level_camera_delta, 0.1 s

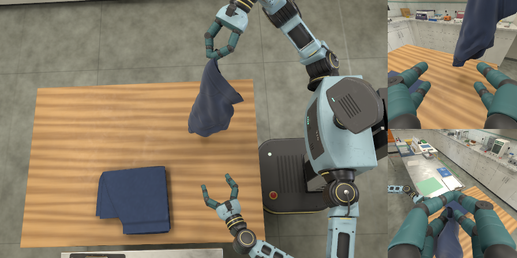R 10 900 492, -50 42 -75, -85 -8 52, 0, tips 19 -3 130, 19 5 133, -19 6 133, -19 -7 133. L 18 1319 202, -39 26 88, 91 0 40, 76, tips 19 46 131, 19 -46 131, -19 -46 131, -19 46 131. Base. Camera 2420, -5 95 30, 100 5 0

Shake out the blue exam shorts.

R496500500500505500500t500527480i500456462m500456462r500545461 L499495503499499500475t500488500i500513501m500512500r500489500 B500500500
